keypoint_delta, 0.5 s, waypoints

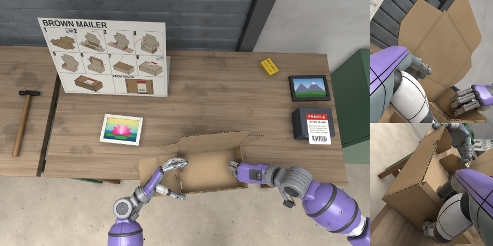R 203 898 109, -4 92 40, -100 -3 -3, 11, tips 14 36 122, 21 62 124, 4 63 124, -12 65 121. L -4 865 69, 99 12 0, -4 34 -94, 96, tips 16 16 121, 21 -102 125, 5 -103 126, -7 -105 119. Base. Camera 1784, 0 95 30, 100 0 0

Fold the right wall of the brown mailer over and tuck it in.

R512519484469479537491477535t500511497i499490497m501495498r500500500 L501507502499495496500503499t499499501i500500500m498499500r494508502 B501500500
